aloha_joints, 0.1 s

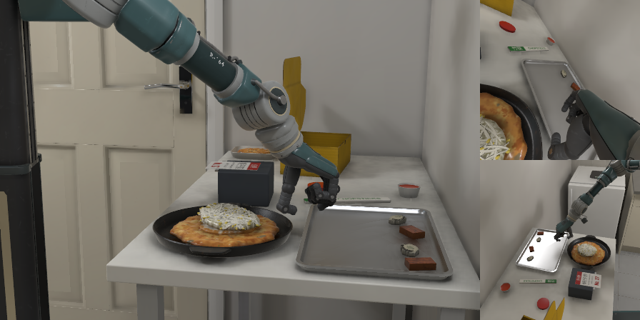R joints 45 68 -84 96 46 -22 30, 484 -291 55, -1 0 -100, 93 36 -1, 28, tips 16 16 108, 17 75 108, 6 43 74, -10 40 66, -21 39 59. Torso joints 855. Base. Camera 287 -1330 369, 7 98 -20, 100 -7 0
[0.790, 1.190, -1.472, 1.683, 0.811, -0.388, 0.518, 0.29, 0.016, 0.016, 0.108, 0.017, 0.075, 0.108, 0.006, 0.043, 0.074, -0.010, 0.040, 0.066, -0.021, 0.039, 0.059, 0.855, 0.000, 0.000, 0.000]

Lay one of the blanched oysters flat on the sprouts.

[0.769, 1.097, -1.371, 1.545, 0.730, -0.485, 0.698, 0.25, 0.016, 0.019, 0.107, 0.016, 0.073, 0.107, 0.006, 0.044, 0.074, -0.010, 0.040, 0.066, -0.021, 0.039, 0.059, 0.855, 0.000, 0.000, 0.000]
